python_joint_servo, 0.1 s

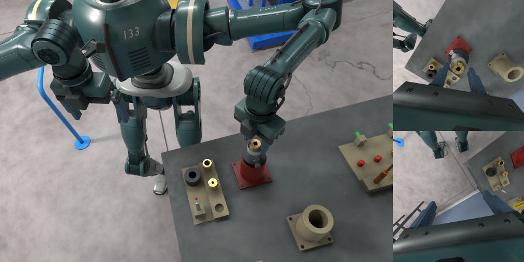R joints 108 7 -72 93 -70 109 -88, 351 33 300, 0 0 -100, 0 100 0, 110. L joints 15 101 -4 123 105 -93 -8, 321 396 182, 1 0 -100, 64 77 1, 45. Torso joints 430. Base. Camera 709 359 810, -54 -16 -83, -14 99 -9
right.servo_j([1.883, 0.127, -1.250, 1.629, -1.223, 1.895, -1.531])
right.gripper.move(0.110)
left.servo_j([0.262, 1.766, -0.072, 2.138, 1.827, -1.628, -0.146])
left.gripper.move(0.045)
torso.move(0.430)
base.move(0.000, 0.000, 0.000)

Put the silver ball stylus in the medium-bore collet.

right.servo_j([1.884, 0.128, -1.249, 1.627, -1.221, 1.896, -1.533])
left.servo_j([0.045, 1.843, 0.134, 2.111, 1.889, -1.579, -0.140])
torso.move(0.429)
